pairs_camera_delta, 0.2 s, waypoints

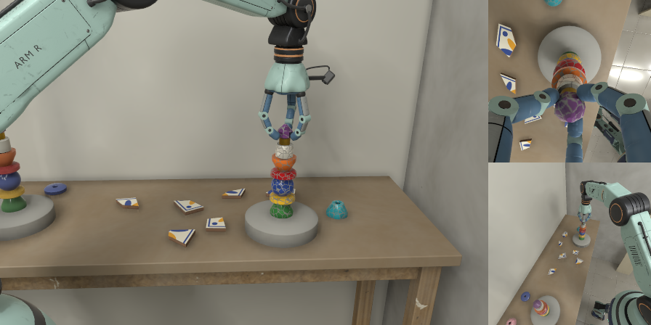R 88 -66 922, -1 93 37, -33 34 -88, 28, tips 0 -22 146, 21 5 146, -15 16 146. Base. Camera 514, 1 -93 -37

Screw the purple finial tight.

position x=-1 y=+0 z=+0 rotation rx=+0.0 ry=-15.8 rz=-6.2 grip=-15 thumb thumb_x=+0 thumb_y=+14 thumb_z=-6 index index_x=-22 index_y=-1 index_z=-8 middle middle_x=+9 middle_y=-22 middle_z=-9 | base forward=+0 left=+0 turn_left=+0.0
